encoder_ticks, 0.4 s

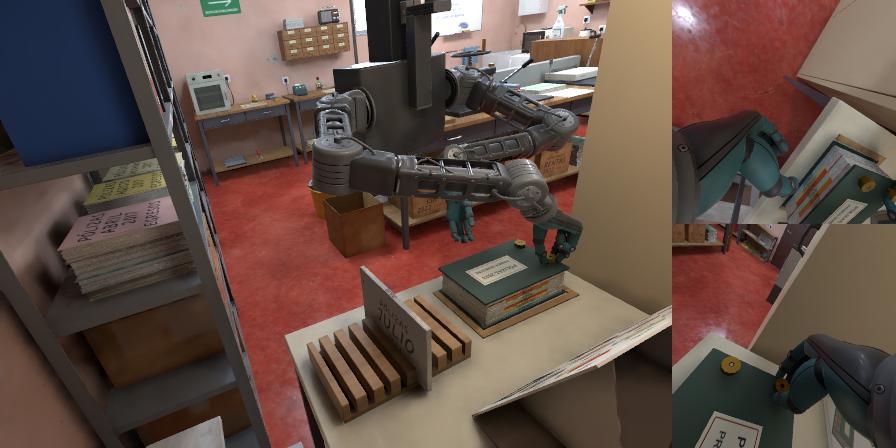R joints 84 39 -96 90 100 -46 -26, 566 -69 87, 0 -1 -100, 32 95 -1, 16, tips 14 31 124, 24 63 125, 6 62 126, -10 42 57. L joints 64 26 -105 134 16 -81 -99, 343 -54 60, 80 -55 -24, 20 -14 97, 41, tips 15 -19 124, 21 -74 125, 4 -75 125, -13 -75 121. Torso joints 304. Base. Camera 918 -785 569, -78 43 -45, 54 83 -12
3000,2486,958,3075,3187,1522,1752,16,14,31,124,24,63,125,6,62,126,-10,42,57,2771,2339,852,3575,2234,1124,920,41,15,-19,124,21,-74,125,4,-75,125,-13,-75,121,304,0,0,2048

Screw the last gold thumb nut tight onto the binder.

3077,2502,850,3203,2829,1574,2398,1,18,50,117,23,54,122,6,52,121,-10,42,56,2771,2338,848,3573,2230,1125,924,41,15,-18,124,21,-75,125,4,-76,125,-12,-75,121,306,0,0,2048
